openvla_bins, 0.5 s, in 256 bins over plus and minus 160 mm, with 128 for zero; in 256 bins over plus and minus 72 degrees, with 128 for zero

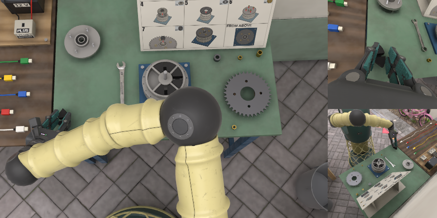R -315 35 1095, 16 -50 85, 98 21 -6, 27. Camera 1115, 0 -26 -97

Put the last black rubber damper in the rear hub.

137 108 72 128 126 119 1
